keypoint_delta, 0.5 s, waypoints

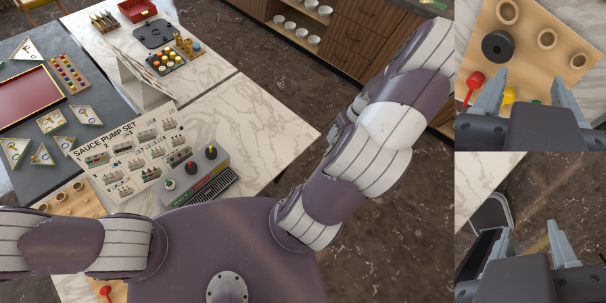R 394 631 389, 0 100 -1, 99 0 16, 48. L -448 826 24, 1 100 1, 45 -1 90, 64. Base. Camera 1701, 0 88 47, 100 0 0

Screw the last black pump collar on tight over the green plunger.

R499500500 L457527458461501507538500490
